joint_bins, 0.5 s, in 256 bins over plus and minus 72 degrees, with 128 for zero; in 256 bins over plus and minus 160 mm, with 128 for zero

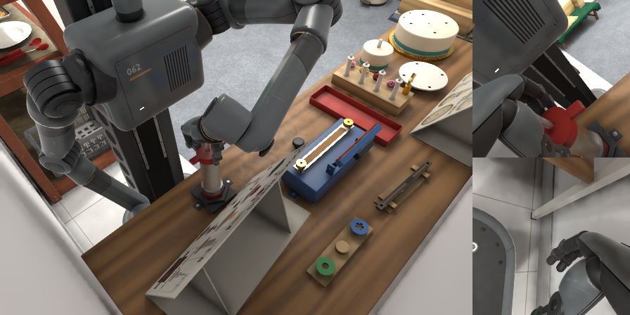R joints -27 15 -45 61 -32 -47 98, 95 -216 371, -47 5 -88, 69 -61 -40, 66, tips 16 5 124, 27 88 125, 6 88 125, -13 40 67. L joints 104 40 -96 101 -39 85 63, 314 -30 987, 0 -2 -100, 100 -10 0, 49, tips 17 -11 124, 26 -77 125, 6 -76 125, -13 -42 57. Torso joints 601. Base. Camera 764 -356 1621, -47 44 -77, 70 71 -2

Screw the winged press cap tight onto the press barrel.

128 128 128 128 128 128 128 177 128 128 128 128 128 128 128 128 128 128 128 128 134 109 134 121 107 159 77 92 128 128 128 128 128 128 128 128 128 128 128 128 128 128 128 128
